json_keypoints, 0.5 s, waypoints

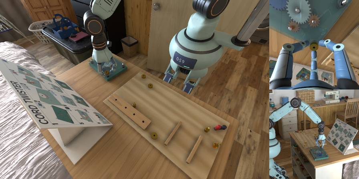R 467 -267 857, 0 0 -100, 10 99 0, 32, tips 0 -24 147, 21 12 147, -21 12 147. Base. Camera 741 173 1306, -47 -42 -78, -64 76 -2
{"arm": {"points": [466.8, -267.3, 976.8, 464.6, -293.0, 856.7, 469.9, -241.2, 856.9], "thumb": [0.0, -24.2, 147.1], "index": [20.8, 12.2, 147.0], "middle": [-20.6, 11.8, 146.6]}, "base": [0.0, 0.0, 0.000]}

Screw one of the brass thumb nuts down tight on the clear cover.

{"arm": {"points": [467.2, -266.2, 976.8, 476.6, -276.5, 856.9, 458.1, -256.9, 856.7], "thumb": [0.0, -16.4, 147.1], "index": [13.8, 8.1, 147.1], "middle": [-13.1, 7.5, 146.7]}}
